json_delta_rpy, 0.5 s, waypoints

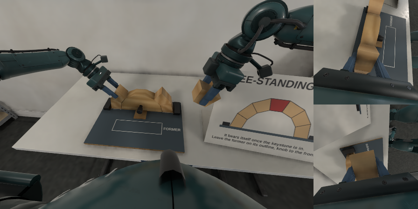R 402 -115 207, 1 27 -96, -100 1 -1, 49. L 518 241 99, 1 -62 -78, -100 0 0, 49. Base. Camera 110 8 453, 69 7 -72, 9 -100 0

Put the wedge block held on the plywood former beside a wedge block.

{"right": {"position": {"x": 20.8, "y": 34.1, "z": 1.0}, "grip": 0.36}, "left": {"position": {"x": -0.1, "y": 1.3, "z": 1.0}, "grip": 0.66}, "base": {"forward": 0.0, "left": -0.1, "turn_left": 0.0}}
